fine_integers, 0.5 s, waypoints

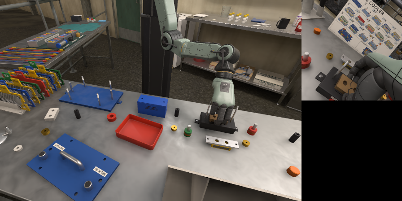R 543 389 57, 0 0 -100, 100 -4 0, 36, tips 20 27 148, 31 83 150, 8 83 150, -13 48 77. Camera 1079 192 518, -77 -16 -62, -21 98 2
54334,38891,5679,22663,21732,-22,3639,1978,2722,14846,3080,8265,14981,847,8276,14985,-1323,4826,7658

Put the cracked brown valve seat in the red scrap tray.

54303,38926,7679,22651,21740,-12,2175,1980,3463,14774,3075,7834,14984,845,7862,14883,-1321,4929,7079
